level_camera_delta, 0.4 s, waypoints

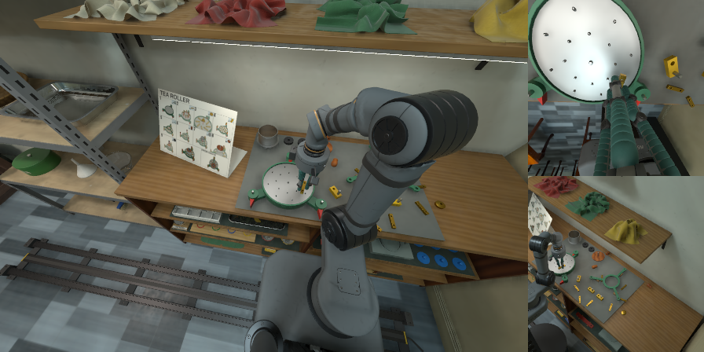R 154 586 383, 1 100 0, 78 0 63, 19. Base. Camera 675, 0 81 59, 100 0 0

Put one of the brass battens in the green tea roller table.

R412500495500503501489 B500500500
